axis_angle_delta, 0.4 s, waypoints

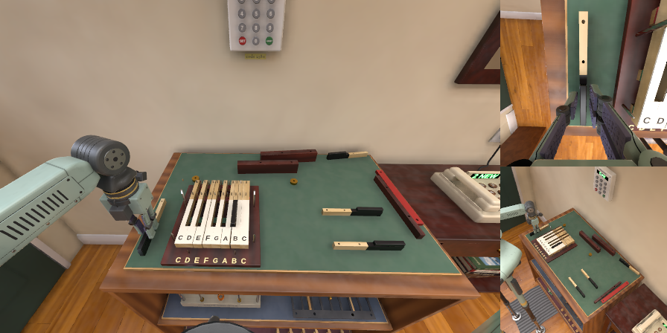R 621 106 53, 0 0 -100, -38 -92 0, 20. Base. Camera 234 -34 518, 71 -31 -64, -40 -92 0

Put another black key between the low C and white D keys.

position: 0.0 0.0 0.1; rotation: -0.40 -0.88 0.26 0.1; gripper: 0.0
base: 0.0 0.0 0.0
